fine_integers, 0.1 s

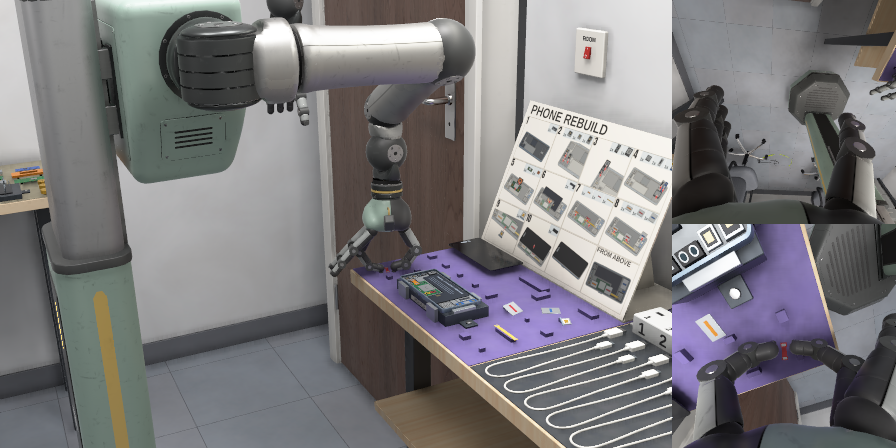R 426 -3 0, -7 -10 -99, -94 34 3, 11, tips 0 -15 128, 23 102 129, 0 14 130, -23 103 129. L 379 349 255, 0 0 -100, 0 -100 0, 126, tips 0 76 145, 23 -74 147, 0 -74 147, -23 -74 147. Base. Camera -225 -1324 632, 36 87 -34, 92 -40 -4
42601,-296,-14,17424,-24724,697,1096,0,-1501,12793,2303,10244,12905,0,1365,13011,-2303,10253,12918,37903,34925,25470,-31415,-15,31,12610,0,7574,14486,2303,-7403,14656,0,-7403,14656,-2303,-7403,14656,0,0,0

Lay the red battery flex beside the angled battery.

42577,-261,-149,17432,-24713,683,482,0,-1108,12886,2303,10201,12930,0,962,13004,-2303,10262,12909,37940,34939,25439,-31407,-14,36,12610,0,7574,14486,2303,-7403,14656,0,-7403,14656,-2303,-7403,14656,-2,13,2
